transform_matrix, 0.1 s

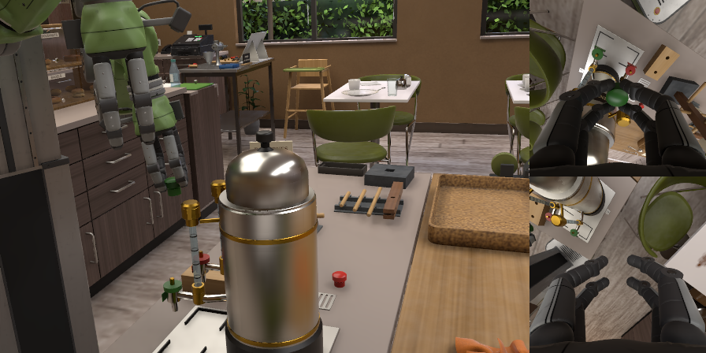R 635 -110 1199, 3 4 -100, 86 -51 0, 26, tips 18 -21 147, 18 21 147, -18 21 147, -18 -21 147. L 449 77 1052, 14 11 -98, -75 67 -3, 6, tips 19 10 145, 18 -12 145, -18 -11 146, -18 9 146. Base. Camera 1197 -458 1331, -67 68 -29, 73 69 -5
right matrix: 0.511 0.859 0.029 0.635 0.858 -0.512 0.040 -0.110 0.049 0.004 -0.999 1.199; gripper: 0.026; thumb: 0.018 -0.021 0.147; index: 0.018 0.021 0.147; middle: -0.018 0.021 0.147; ring: -0.018 -0.021 0.147
left matrix: -0.652 -0.746 0.139 0.449 -0.739 0.665 0.107 0.077 -0.172 -0.033 -0.985 1.052; gripper: 0.006; thumb: 0.019 0.010 0.145; index: 0.018 -0.012 0.145; middle: -0.018 -0.011 0.146; ring: -0.018 0.009 0.146
base: 0.000 0.000 0.000

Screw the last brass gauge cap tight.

right matrix: 0.512 0.859 0.032 0.635 0.858 -0.513 0.037 -0.110 0.049 0.008 -0.999 1.200
left matrix: -0.659 -0.741 0.131 0.451 -0.736 0.671 0.087 0.043 -0.153 -0.039 -0.988 1.015; gripper: 0.000; thumb: 0.017 0.002 0.141; index: 0.020 0.001 0.139; middle: -0.016 0.002 0.140; ring: -0.016 -0.004 0.140
